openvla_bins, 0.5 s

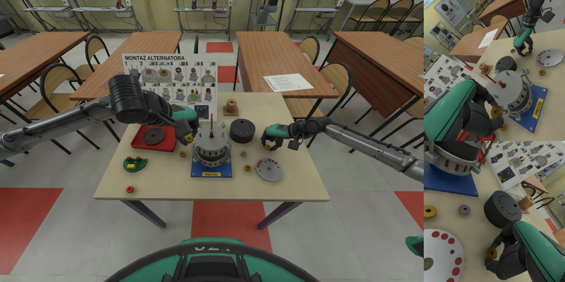R 244 22 662, 0 62 79, -71 -56 44, 9, tips 16 30 124, 16 62 125, 7 45 63, -10 43 56, -22 42 51. L -68 -8 458, 0 63 78, -57 64 -51, 9, tips 15 -31 124, 15 -65 125, 7 -45 63, -10 -43 56, -22 -41 51. Base. Head 0 48. Camera 1365, 0 -63 -78

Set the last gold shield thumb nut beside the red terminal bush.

128 128 128 128 128 128 0 128 128 128 128 128 128 128 128 128 128 128 128 128 128 128 53 157 131 128 137 137 0 127 127 128 128 129 128 128 128 128 128 128 128 128 128 128 128 128 128 128 128
